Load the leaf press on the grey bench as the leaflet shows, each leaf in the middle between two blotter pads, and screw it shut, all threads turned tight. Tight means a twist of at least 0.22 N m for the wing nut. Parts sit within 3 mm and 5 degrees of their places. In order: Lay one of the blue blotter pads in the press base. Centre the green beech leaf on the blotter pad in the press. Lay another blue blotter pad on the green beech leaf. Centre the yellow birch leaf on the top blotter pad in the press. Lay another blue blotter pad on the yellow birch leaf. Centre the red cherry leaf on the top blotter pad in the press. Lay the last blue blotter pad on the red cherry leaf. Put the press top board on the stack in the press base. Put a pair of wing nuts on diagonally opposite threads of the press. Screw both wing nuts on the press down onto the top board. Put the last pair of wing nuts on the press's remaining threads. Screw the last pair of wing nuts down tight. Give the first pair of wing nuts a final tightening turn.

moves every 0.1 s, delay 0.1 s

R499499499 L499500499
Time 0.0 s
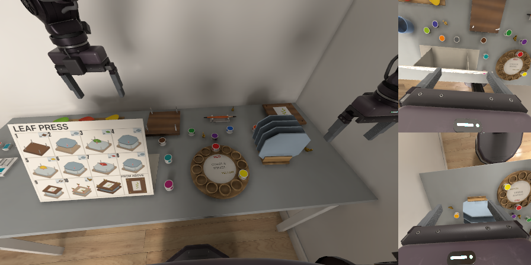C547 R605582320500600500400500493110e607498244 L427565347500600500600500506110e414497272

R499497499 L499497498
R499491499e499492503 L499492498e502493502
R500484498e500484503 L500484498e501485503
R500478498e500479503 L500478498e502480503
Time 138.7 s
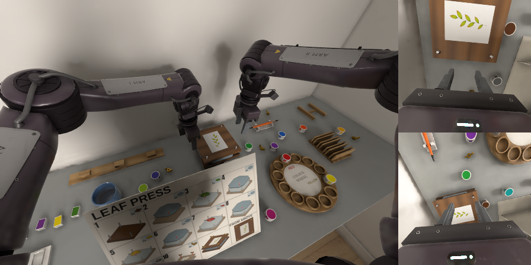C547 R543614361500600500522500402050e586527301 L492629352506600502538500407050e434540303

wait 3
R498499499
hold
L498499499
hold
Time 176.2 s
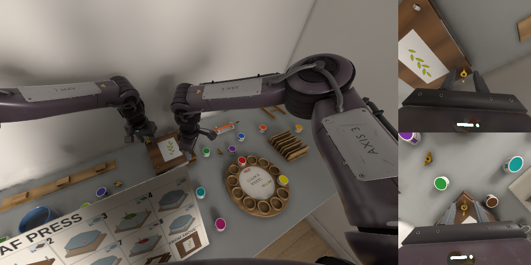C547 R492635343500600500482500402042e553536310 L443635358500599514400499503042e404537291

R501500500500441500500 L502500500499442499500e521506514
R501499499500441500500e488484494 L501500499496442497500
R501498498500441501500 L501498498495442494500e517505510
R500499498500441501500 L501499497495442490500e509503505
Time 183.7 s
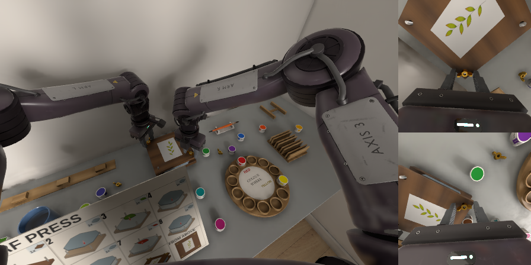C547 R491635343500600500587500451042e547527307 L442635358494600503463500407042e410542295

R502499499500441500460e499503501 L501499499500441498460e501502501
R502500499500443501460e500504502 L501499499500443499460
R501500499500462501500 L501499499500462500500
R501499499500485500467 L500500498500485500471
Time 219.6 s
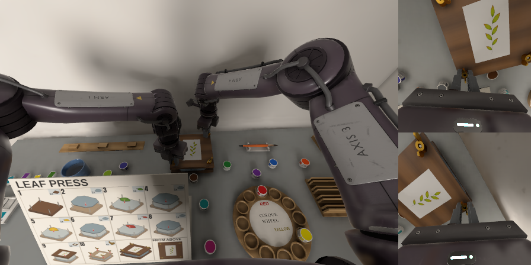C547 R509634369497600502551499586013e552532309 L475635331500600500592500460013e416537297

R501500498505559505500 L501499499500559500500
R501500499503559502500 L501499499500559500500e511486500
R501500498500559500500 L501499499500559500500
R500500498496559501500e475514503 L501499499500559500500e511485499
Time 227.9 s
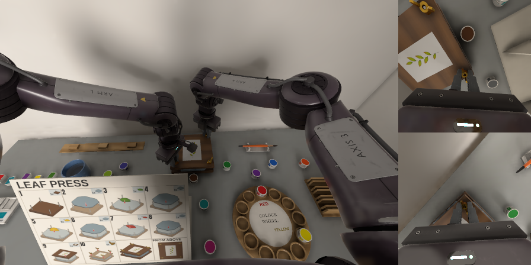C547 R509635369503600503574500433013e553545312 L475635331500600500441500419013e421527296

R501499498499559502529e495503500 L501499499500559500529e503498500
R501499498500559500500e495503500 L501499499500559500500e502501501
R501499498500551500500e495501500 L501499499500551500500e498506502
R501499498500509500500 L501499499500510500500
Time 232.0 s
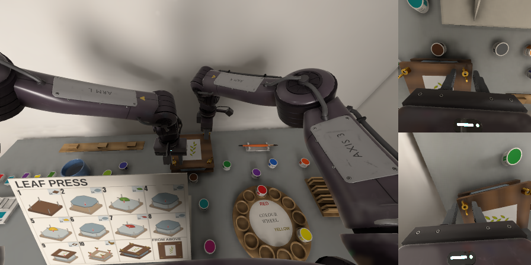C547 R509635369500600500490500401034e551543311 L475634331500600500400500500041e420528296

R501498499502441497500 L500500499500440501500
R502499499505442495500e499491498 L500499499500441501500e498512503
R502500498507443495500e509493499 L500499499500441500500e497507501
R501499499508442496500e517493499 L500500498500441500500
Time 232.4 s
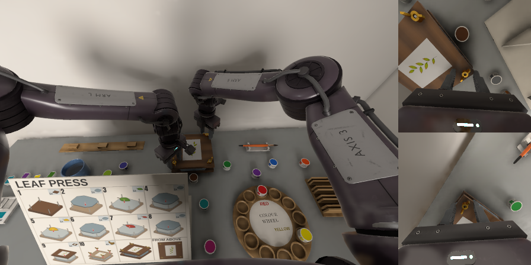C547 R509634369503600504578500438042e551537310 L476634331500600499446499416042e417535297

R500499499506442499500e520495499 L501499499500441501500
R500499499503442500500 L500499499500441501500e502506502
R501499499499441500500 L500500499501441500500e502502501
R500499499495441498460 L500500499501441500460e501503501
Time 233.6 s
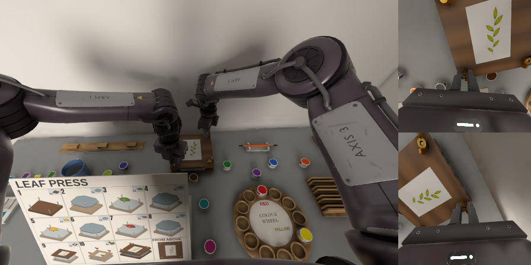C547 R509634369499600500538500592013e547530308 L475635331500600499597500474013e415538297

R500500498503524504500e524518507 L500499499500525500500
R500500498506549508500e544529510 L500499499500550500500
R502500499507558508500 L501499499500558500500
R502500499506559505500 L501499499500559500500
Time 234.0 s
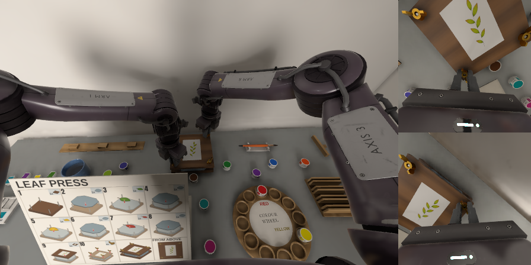C547 R508634369494599508576499565013e557535310 L475635331500600499573500432013e416536297

R501500499503559501500 L501499499500559500500e510486500
R501500499500559500500e483513503 L500499499500559500500
R501500499496558501500 L500499499500559500500
R501500498492558503500e473513502 L500499499500559500500e510486498
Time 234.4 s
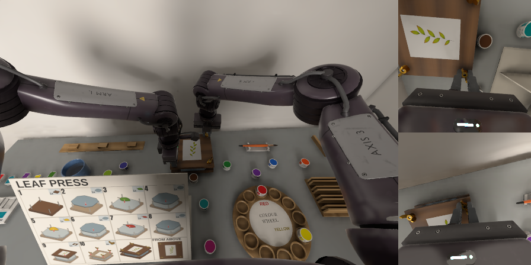C547 R509634369502599513598500482013e560541311 L475635331500600500493500400013e419530297

R501500498492559505500e477507500 L500499500500559500500
R501500498494559506500 L501499500500559500500e507493500
R501500498497558504500e493506500 L501499500500559500500e502499501
R501500499499559502529e494503500 L501499500500559500529e502501501
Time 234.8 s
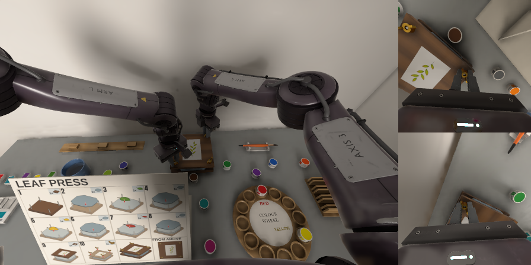C547 R509634369500600500548500412013e553545312 L475635331500600500418500443013e423525296

R500500499500559500500e495503500 L501499500500559500500e501503501
R500500499500551500500e495501500 L501499500500551500500
R500500499500509500500 L501499500500509500500
R501499498500465500500 L500499499500465500500
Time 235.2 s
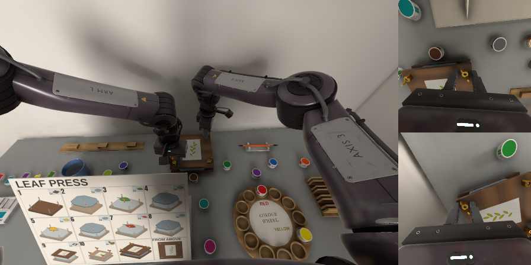C547 R509635369500600500475500403033e552545312 L475635331500600500401500515040e423524296

R501499498500445500500 L500500498500445500500
R500498498501441500500 L500500498500441500500
R500499498502441497500 L500499499500441500500
R501499499505442495500e495490498 L500499499500441500500
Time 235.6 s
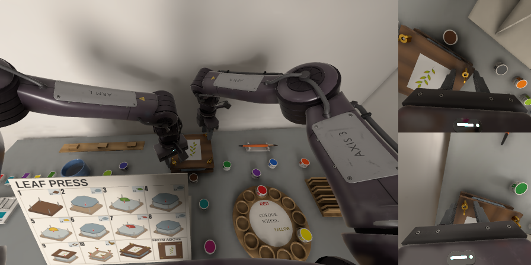C547 R509635369501600501553500415042e552541311 L475635331500600500421500438042e419530297

R501499499507442495500e507494499 L500500499500441500500e497511502
R501499499508442496500 L500500499500441500500
R501499499507442499500e519495499 L501499499500441501500e499510503
R501499499503442500500 L501499498500441501500
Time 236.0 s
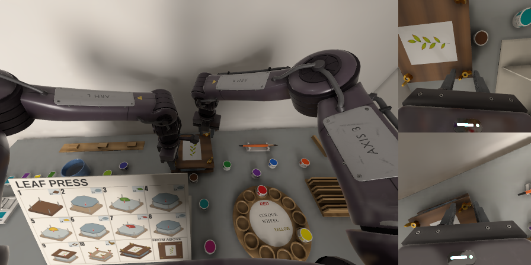C547 R509635369502599513599500488042e555535310 L475635331500600500499500400042e416536297

R501500499499442499500 L501500499500441500500e498508501
R500500499495441498460 L499500499500441500460e503500501
R499499498493442495460 L499499499500441500460e502500501
R499498498493446492460 L500499499500445500460
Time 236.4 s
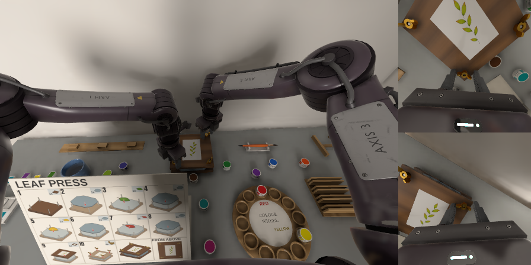C547 R509635369494599509579500561042e557532309 L475635331500600499570500429042e415538297

R500498499496466494464 L499500499500466500500
L500500498500488500471
R502499499
hold
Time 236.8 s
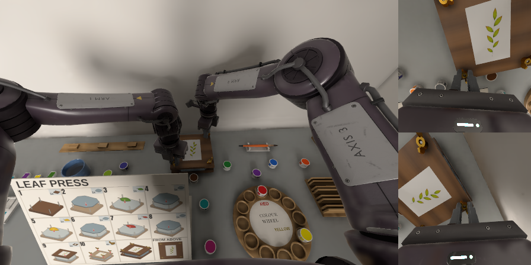C547 R509635369499600500538501593013e548530308 L476635331500600500597500475013e415540298

hold
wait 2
R501500499504525505500e524516506 L501499498500526500500e505493501
R501500499507549508500e545527509 L501499498500550500500
R502499499507557507500 L501499498500558501500
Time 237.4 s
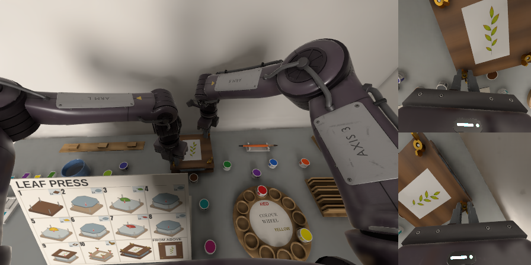C547 R509635369497600502551499586013e552532309 L476635331500600500592499460013e416539298

R502499500506559505500 L500499499500560500500
R501499500504560502500 L500499499500560500500e510486500
R502499500500560500500 L499499499500559500500
R502499500496559500500e474515503 L499499499500558500500
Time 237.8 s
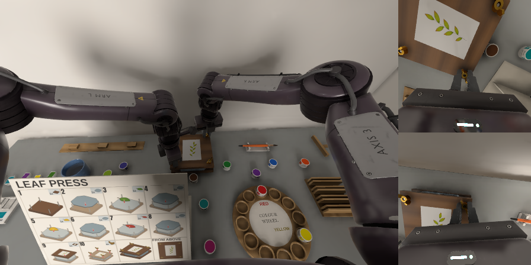C547 R509635369498599514599500515013e562540311 L476635331500600499526499403013e417533297

R501499500493558502500e473509501 L499499499500559500500
R501499499493558505500e476506500 L499499500500559500500
R501499499494558505500 L500499500500559500500
R502499499497559504500e492506500 L500499500500559500500e506493500
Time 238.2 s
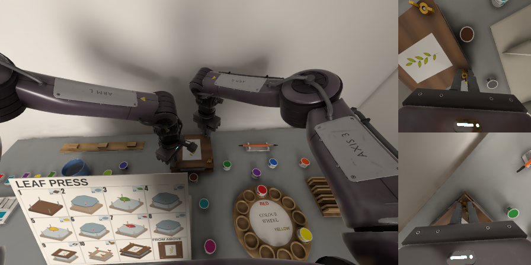C547 R509635369503600505581500441013e553544312 L476635331500600499450499413013e421527296

R501499499499559502529e495502500 L501499500500559500529
R501499499500559500500e496502500 L501499500500559499500e502501501
R501499499500551500500e496500500 L502499500500551499500
R501499499500509500500 L502499500501509500500e499508503
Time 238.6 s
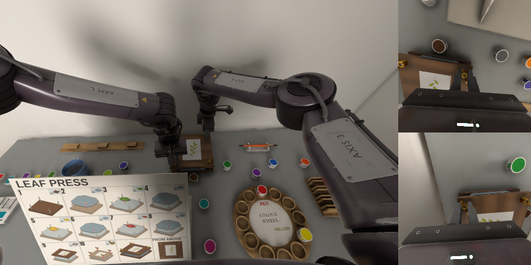C547 R509635369500600500494500400013e552545312 L475635331500600499400500496013e423524296

R500499498500465500500 L501499499501465500500
R500499498500445500500 L500500498500445500500
R499499498500441500500 L499499499500441500500e494515503
R501500498502441497500 L500499499500441500500
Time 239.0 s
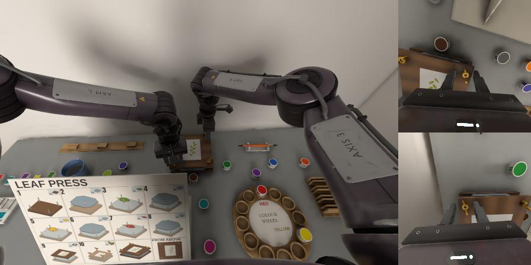C547 R509635369501600500522500402042e551542311 L475635331500600500405500468042e420529297

R501499498505442495500e498490498 L500499499500441500500
R501499498507442495500e509494499 L500500499500441501500e498512503
R501499499508442496500 L500500499500441501500e499508502
R501499500506441499500e520495499 L501500499500441500500
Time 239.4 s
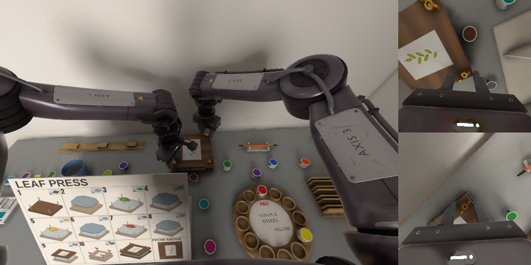C547 R509635369504600508590500456042e553537310 L475635331500600499466500406042e417534297

R501499499503441500500 L501499499500441500500
R500500499499442500500 L500500499500441501500e499510502
R500499499495442498460 L500500499500441501460e503498501
R500499498493442494460 L500499499501441500460e503499501
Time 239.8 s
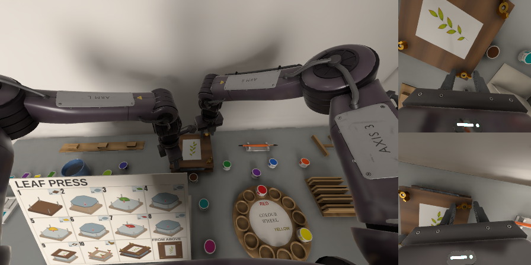C547 R509635369495599512591500542042e559533310 L475635331500600499553500415042e415539298

R500499498493446492460 L500499499501445500460
R499498499496467495500 L499500498500466500460
R500498499499489498500 L500500498
R502499498 L500499499500498500500
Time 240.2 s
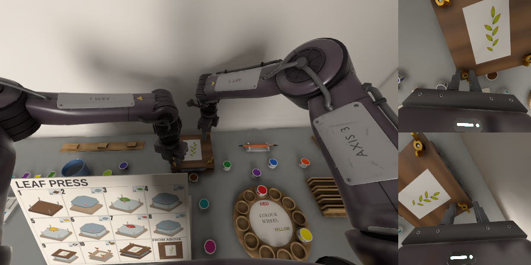C547 R509635369499600500539500592042e548531308 L476635331500600500596500473014e415540298

R501500498500500500468 L500499499500500500500
hold
hold
hold
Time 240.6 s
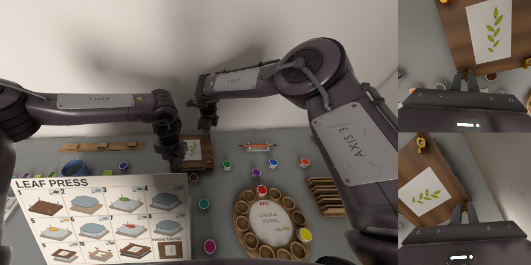C547 R509635369499600500538500592013e547530308 L475635331500600500597500474013e414541298

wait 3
L499499499
hold
hold
R500500499504524505500e524515506 L499499499500525500500e505492501
R500500499507549508500e545526509 L499499499500550500500
R501500500507558508500 L500499499500558500500
R501500500506559505500 L500499499500559500500
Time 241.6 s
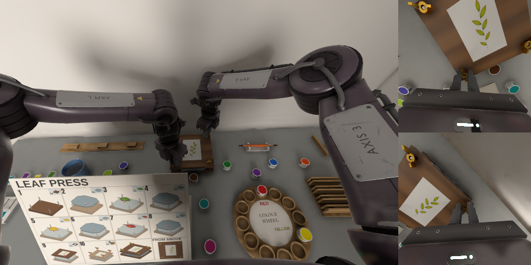C547 R509635369495600506568499574013e557535310 L475635331500600500581500441013e415537298

R501500500503560502500 L499499499500559500500e510486500
R501500500500560500500 L499499500500559500500
R501500500496559501500e475515503 L499499500500559500500
R501500499493559503500e474510501 L499499500500559500500
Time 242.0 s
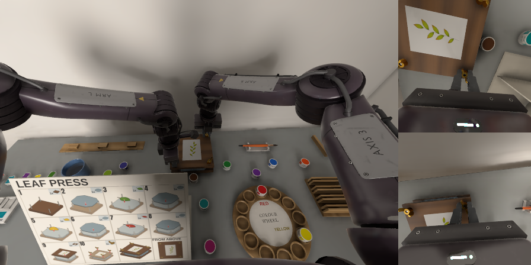C547 R509635369501599514600500493013e560542312 L475635331500600499505499400013e418532297

R501500499492559505500e478508500 L500499500500559500500e512485499
R501500499494559505500e485507500 L500499500500559500500
R501500499497559504500e493505500 L500499500500559500500e505494500
R501500499499558501529e496505500 L501499499500559500529e502499501
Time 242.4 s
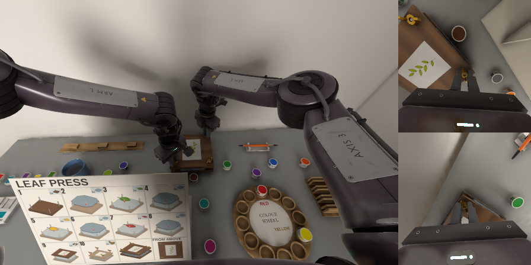C547 R509634369501600501557500418013e552544312 L475635331500600499425499434013e422525296

R501500499500559500500e496504500 L501499499500559500500e500501501
R501500499500551500500e497500500 L501499499500551500500
R501500499500509500500 L502499500500510500500e498506502
R501500499500465500500 L501499499500465500500
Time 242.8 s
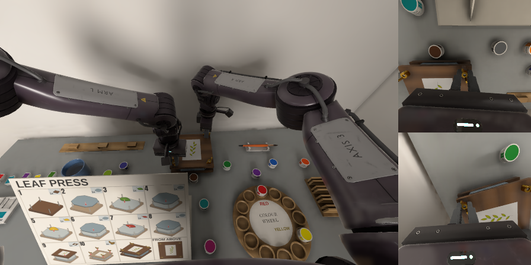C547 R509635369500600499484499401013e553545312 L475635331500600500400500505013e423524296

R500500499500445500500 L499500499500445500500
R500498498501441500500 L499499499500441500500e494516503
R501498498503441497500 L500499498500441500500
R502499498505442495500e497490498 L501499498501441500500
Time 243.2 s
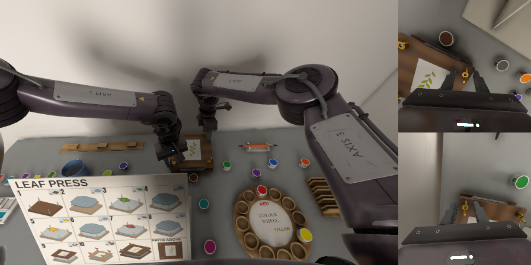C547 R509635369500600500543500410042e551540311 L475635331500600499415500447042e419531297

R501500498507442495500e507496500 L500499499501441501500e498509502
R501499500508442496500 L500500499500441500500
R501499500506442498500e519496499 L501500499500441500500e498511502
R500499499503442500500 L501499499500441500500
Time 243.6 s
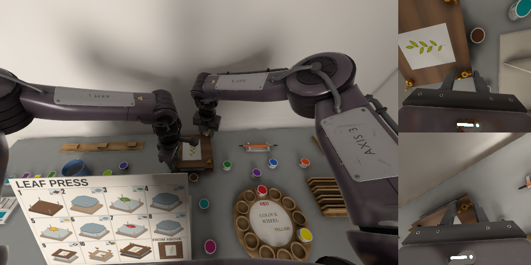C547 R509635369503599510594500466042e555535310 L475635331500600500477500403042e416536297

R500500498499442500500 L501499499500442500500e501509502
R500499498495441498460 L500500499500441500460e503499501
R500499498493442494460 L500500499500441500460e503499501
R500499499493446492460 L500499499500445500460
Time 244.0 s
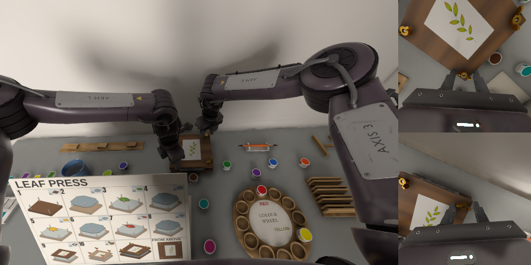C547 R509635369494599509579500561042e557532309 L475635331500600500570500429042e415538297

R499498499496466495500 L499499499500466500460
R500498499499489498461 L499499499500488500500
hold
hold
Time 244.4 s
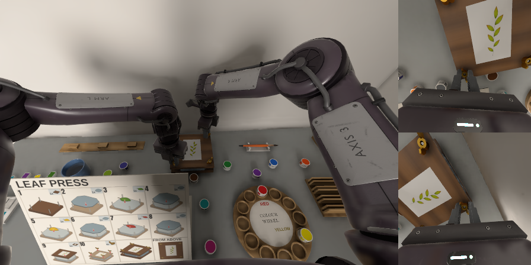C547 R509635369499600500538500593014e548530308 L475635331500600500597500474013e415540297

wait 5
L502499498
hold
hold
R501501499503525505500e523515506 L503499498500525500500
R502500499507549508500e543526509 L503499498500550500500
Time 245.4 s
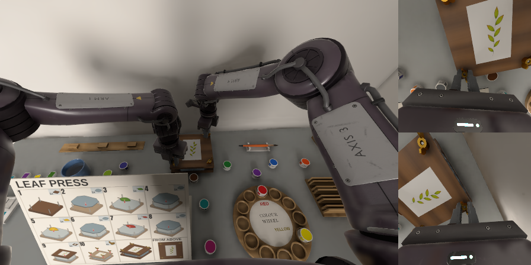C547 R509635369499600500538500593013e548530308 L475635331500600500597500474013e415540297

R502500499507558507500 L503499498500559500500
R502500499506559505500 L503499499500560500500e509485500
R502500499503560502500 L501499499500560500500
R501500498499560501500 L501499499500560500500
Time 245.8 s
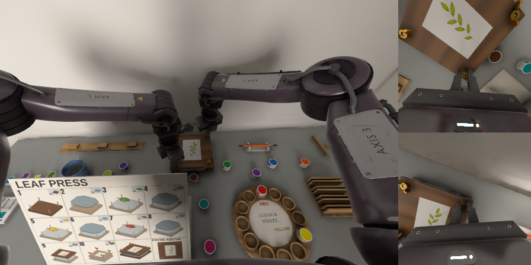C547 R509635369495599513593499537013e562538311 L475635331500600500548500412013e417535297

R501500498495559501500e475514503 L501499499500560500500e510486499
R501500498492558503500e472510501 L501499499500559500500
R500500498492558505500e479510501 L501499499500559500500
R500500498494558505500e487509501 L501499499499559500500
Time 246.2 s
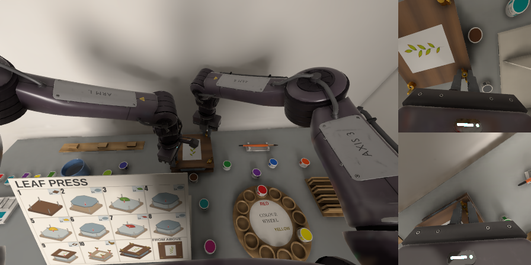C547 R509634369504600507587500450013e555543312 L475635331500600500461500408013e420528296

R500500498497558504500e493505500 L501499499499559500500e506494500
R500500499500559502529e496504500 L501499499500559500529e502501500
R500500499500559500500e496503500 L502499499500559499500e500503501
R500500499500551500500e495500500 L502499499500551499500e501502501
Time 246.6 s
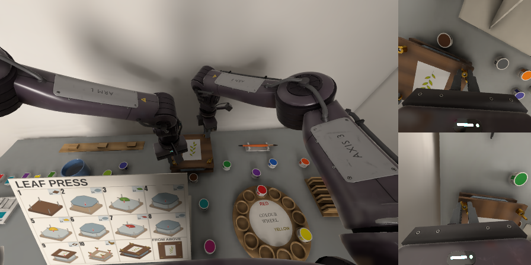C547 R509635369501600500527500404013e552545312 L475635331499600500407499463013e422525296

R500500499500509500500 L501499499500509500500
R500500499500464501500 L501499499500465500500
R500499499500445500500 L499499500500445500500
R500499499501441500500 L499499499500441500500
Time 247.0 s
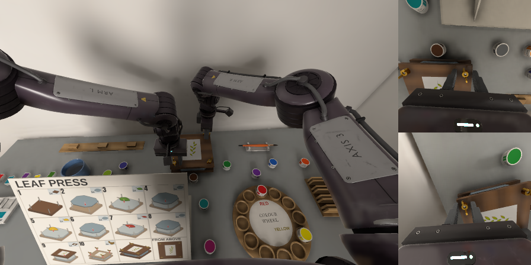C547 R509635369500600499500499400036e551543311 L476635331500600500401500490042e421527296

R500499498503441497500 L499500498500441500500e494515503
R502499498505442495500e499490498 L500500498500441500500
R501499498507442495500e508496500 L501499499500441501500e499510502
R501499499508442496500 L500499499500441501500
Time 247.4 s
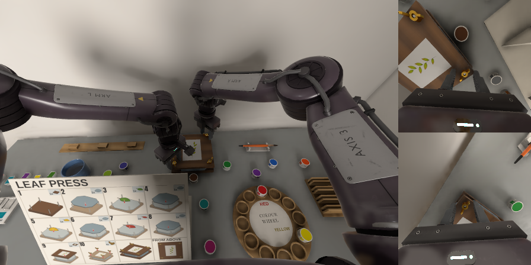C547 R509635369503600503571500430042e551538310 L475635331500600500437500422042e417534297

R501499500506442499500e519495499 L501499499500441500500e497512502
R501499499503442500500 L501500499500441500500
R500500498499441499500 L500500499500441501500e500508502
R500499499495441498460 L500500499500441500460e503498501
